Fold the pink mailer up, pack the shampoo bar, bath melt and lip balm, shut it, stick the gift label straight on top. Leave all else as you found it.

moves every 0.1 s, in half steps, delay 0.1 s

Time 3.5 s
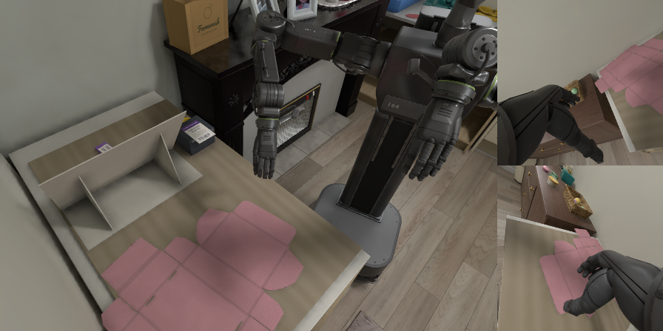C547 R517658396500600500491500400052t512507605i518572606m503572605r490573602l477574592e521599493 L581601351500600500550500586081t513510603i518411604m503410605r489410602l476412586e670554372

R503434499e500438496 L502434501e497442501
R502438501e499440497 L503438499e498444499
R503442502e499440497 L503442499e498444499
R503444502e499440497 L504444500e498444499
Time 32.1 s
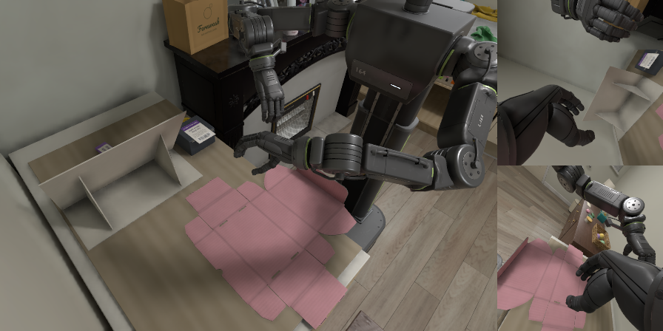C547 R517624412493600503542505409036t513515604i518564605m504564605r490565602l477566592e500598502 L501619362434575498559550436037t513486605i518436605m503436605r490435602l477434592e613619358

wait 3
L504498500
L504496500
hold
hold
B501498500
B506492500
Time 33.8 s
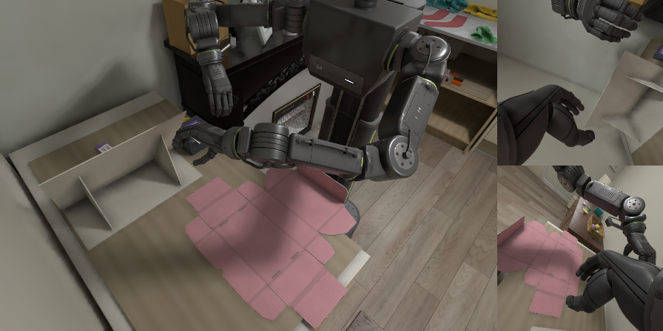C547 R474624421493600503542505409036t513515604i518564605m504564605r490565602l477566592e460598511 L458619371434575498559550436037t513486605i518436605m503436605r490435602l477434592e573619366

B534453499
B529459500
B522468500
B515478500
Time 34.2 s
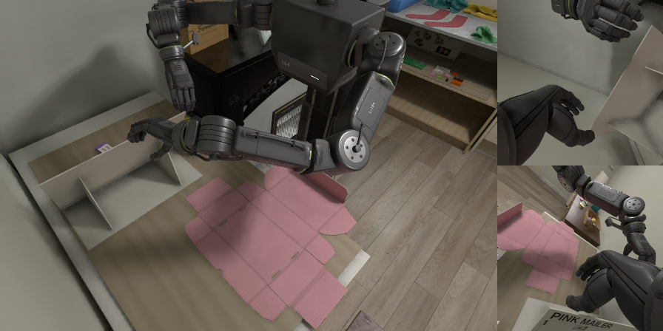C547 R456624425493600503542505409036t513515604i518564605m504564605r490565602l477566592e440598515 L440619375434575498559550436037t513486605i518436605m503436605r490435602l477434592e552619370

B508489499
hold
hold
hold
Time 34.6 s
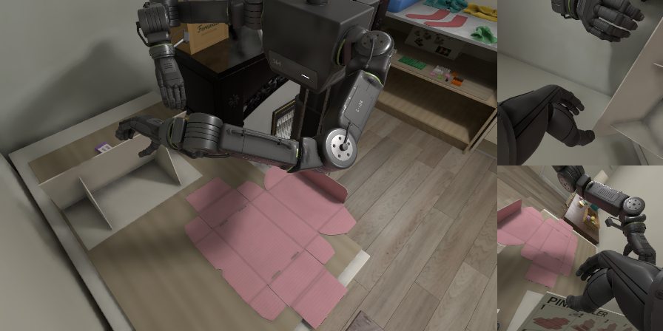C547 R454624426493600503542506409036t513515604i518564605m504564605r490565602l477566592e436598516 L438619376434575498558550436037t513486605i518436605m503436605r490435602l477434592e549619370

R499500502
hold
hold
hold
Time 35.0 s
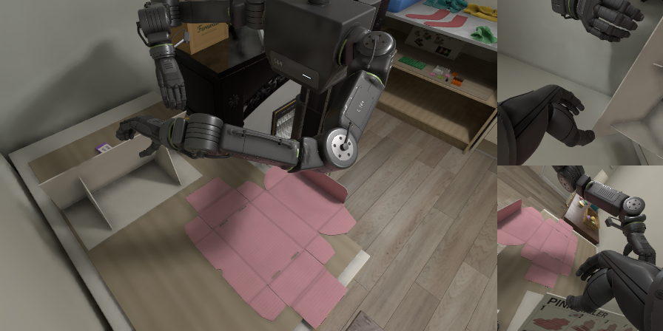C547 R453624426493600503542505409036t513515604i518564605m504564605r490565602l477566592e436598516 L437619376434575498559550436037t513486605i518436605m503436605r490435602l477434592e548619371

hold
R504506498509492508500e499488480 L487506513
R502516497519484515500e497472465 L467514529
R502524497526476522500e499462450 L441526547
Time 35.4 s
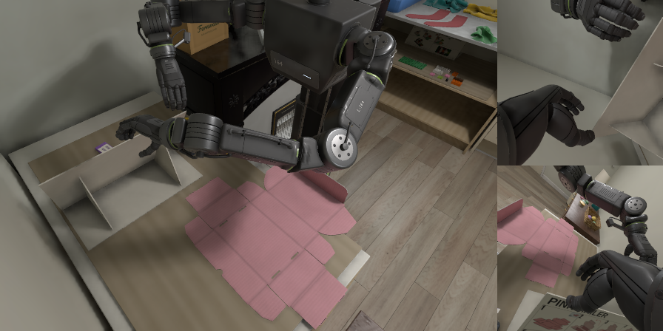C547 R453625426490599506544510411036t513515604i518564605m504564605r490565602l477566592e436596514 L436620377434575498558550436037t513486605i518436605m503436605r490435602l477434592e547619372

R500526496531472525500 L425534561500498500500
R503526495533472526500e503450440 L417540570
R503526495533472526500t500502500i500498500m500497500r500497500l500497500e506448435 L418548571t500497500i500502500m500502500r500503500l500502500
R504528498533472526500t500504500i500495500m500495500r500495500l500495500e510444437 L431556563499498502500t500494500i500504500m500504500r500505500l500504500
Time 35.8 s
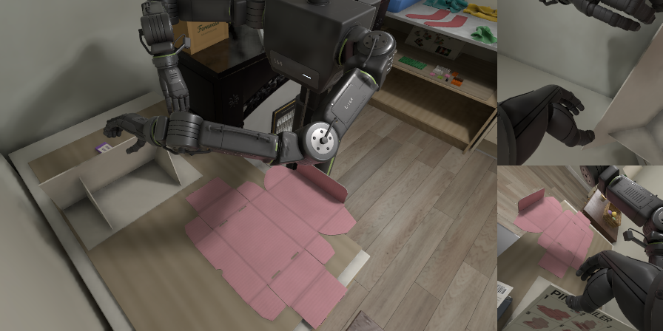C547 R453629425476595520554530421036t513515604i518563605m504563605r490564602l477566592e436590506 L423626386434575498559550437036t513485605i518436605m503436605r490436602l477434592e537619379

R501530498531472525500r500495500e511454443 L447564552m500504500r500505500
R496542507526478522500t500504500i500496500m500496500r500495500l500496500e509466460 L464566541t500495500i500504500m500504500r500505500l500504500
R490550512518484516500i500497500l500497500e506476480 L474562533t499500500i500499500m500499500r500503500l500504500
R484556521t500501500i500499500m500499500e503482495 L480554527t500493499i500503500m500501500
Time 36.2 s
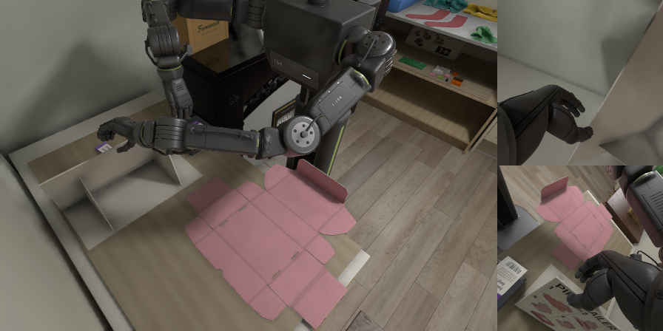C547 R451635426462588530558548434026t513520604i518558605m504558605r490558602l477560592e438584499 L416635393434575498559550437026t513479605i518441605m504441605r490442602l477439592e530622387

R483552522504494505500t501509498i500495499m500497499e501486506 L485548524t500499500i500501500m500502500
R488538518t500500501i500501500m499500500 L491534518t501494499i500503500m500502500
Rt500508498i500495499m500497499 Lt501486496i500507499m500504499
R500508504t499497501i500502500m500501500 Lt500499500i500501500m500500501
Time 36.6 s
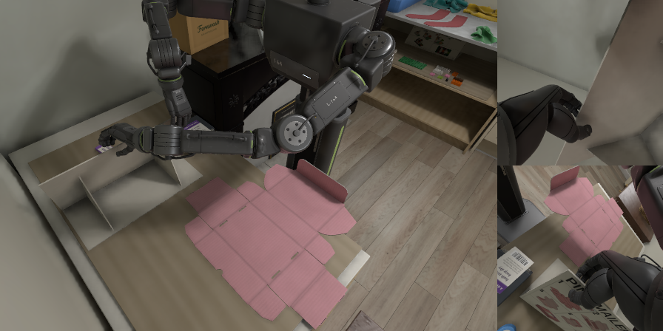C547 R449642429459586530559550437021t513523604i518556605m503557605r490558602l477559592e438582500 L413642396434575498559550437018t513473603i518444605m504442605r490443602l476441592e528624391

Rt499500501i500499501m500498501r500497500l500497500 Lt500495499i500503500m500502500r500504500l500505500
Rt500501501i500498501m500497501r500495500l500495500 Lt501490496i500506498m500504499r500505500
Rm500496500r500495500l500495500 Lt502480491i500512496m500508497r500505500l500505500
Rt500505500i500494500m500494500r500494500l500495500 Lt499507502i500499501m500501500r500502500
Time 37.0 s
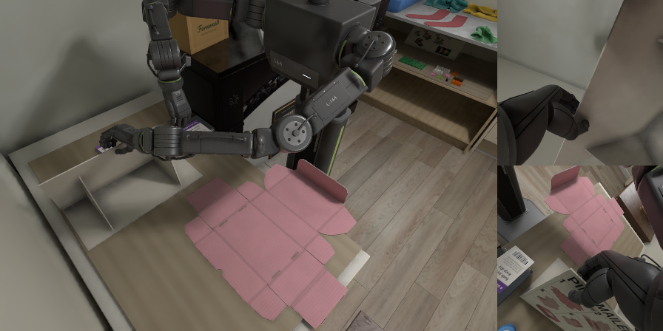C547 R449642429459586530559550437016t513525604i518554606m504554605r490553602l477555592e438582501 L413642396434575498559550437002t514463600i518450603m504447604r490447602l476445592e528624391

Rt500504500i500494500m500495500r500494500l500495500 Li500494502m500502501r500505500l501506500
Rt500504500i500494500m500495500r500494500l500495500 Lm500501502r500505500l501506500
Rt500504500i500494500m500494500r500494500l500494500 Lm500503501r500505500l500506500
Rt500504500i500494500m500495500r500494500l500494500 Lm500504500r500505500l500506500
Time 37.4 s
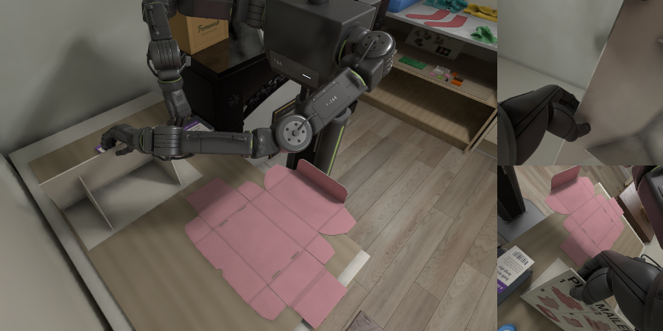C547 R449642429459586530559550437005t513530604i518547606m504547606r490547603l476549592e438582501 L413642396434575498559550437015t512474604i518445605m504449605r490452602l477452592e528624391

Rt500504500i500495500m500495500r500497500l501495500 Lm500505500r500505500
Rt500505500i500496499m500496499r500500499 Lm500505500r500505500
Rt500506498i500495498m500498499r500497499l500494500 Lm500505500r500500499
Rt501516493i499491496m500496497r500496498l500495500 Lm500505500r500500499
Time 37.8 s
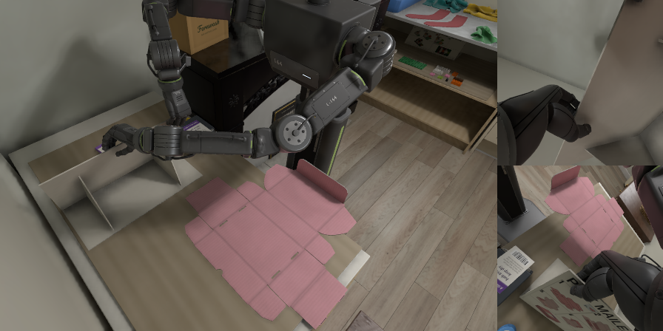C547 R449642429459586530559550437000t513532605i518544606m503544606r489545602l477544592e438582501 L413642396434575498559550437013t512475604i518444605m503454605r489455603l477456592e528624391

Rt503524488i498486494m500493496r501496498l501498499 Lt501491498i500504499m500502499l500497500
Rt503526486r501496498l502497499 Lt502481494i500509498m500504497r500502499
Rt503526487i498486494 Lt503474490i499513496m500506496r501503499
Rr500497499l501497499 Lt502481491
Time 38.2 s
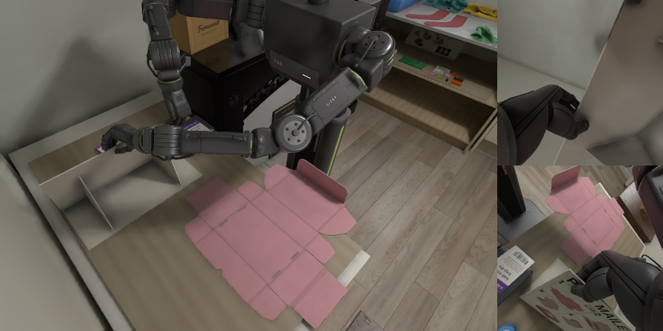C547 R448642429459586530559550437000t513533604i519542606m503543605r490543602l477542593e438582501 L413642396434575497559550437000t513465602i517452603m503454605r489454602l477453592e528624391

Rl502497499 Lt502482492i500507498m501509496r501505498l500501500
Li500506498m501511495l500502500
hold
Lt502481491i500507497m501511495l500502500
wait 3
